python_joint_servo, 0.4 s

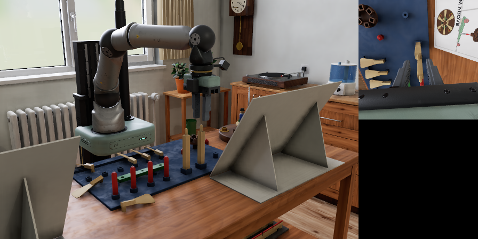R joints 25 48 53 58 -36 88 -72, 675 -15 178, 0 0 -100, 100 -1 0, 30. Torso joints 436. Base. Camera 1387 -678 431, -75 61 -26, 63 77 -1
arm.servo_j([0.441, 0.842, 0.920, 1.014, -0.635, 1.537, -1.262])
arm.gripper.move(0.030)
torso.move(0.436)
base.move(0.000, 0.000, 0.000)

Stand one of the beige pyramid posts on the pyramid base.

arm.servo_j([0.458, 0.855, 0.906, 1.092, -0.640, 1.457, -1.242])
